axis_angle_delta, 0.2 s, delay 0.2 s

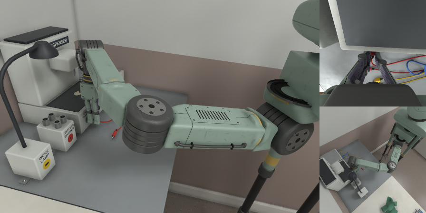R 784 -145 46, 1 8 -100, -11 -99 -8, 10. Base. Camera 528 458 503, 3 -85 -53, -99 -8 8

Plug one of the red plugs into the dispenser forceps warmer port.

position: 0.6 0.0 0.0; rotation: -0.25 -0.97 -0.07 0.4; gripper: 0.0
base: 0.0 0.0 0.0
